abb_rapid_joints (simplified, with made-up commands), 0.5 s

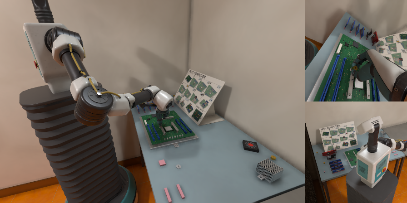R joints -18 57 109 79 -52 -45, 345 -364 57, 2 2 -100, 64 77 3, 9, tips 15 36 123, 24 59 125, 6 61 125, -10 40 64, -21 39 57. Torso joints 424. Base. Camera -132 -881 510, 58 70 -41, 75 -66 -6
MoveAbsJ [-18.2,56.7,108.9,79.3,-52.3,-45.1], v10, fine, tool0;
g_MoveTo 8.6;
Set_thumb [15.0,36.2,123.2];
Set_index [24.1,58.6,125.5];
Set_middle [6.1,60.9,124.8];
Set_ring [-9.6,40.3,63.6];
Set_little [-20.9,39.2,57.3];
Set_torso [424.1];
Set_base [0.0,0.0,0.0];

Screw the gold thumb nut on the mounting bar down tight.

MoveAbsJ [-27.7,45.2,118.5,28.3,-45.6,16.7], v500, fine, tool0;
g_MoveTo 0.0;
Set_thumb [16.4,42.6,121.1];
Set_index [22.4,52.1,122.9];
Set_middle [5.8,55.5,123.2];
Set_ring [-9.6,40.2,58.8];
Set_little [-20.6,39.4,53.0];
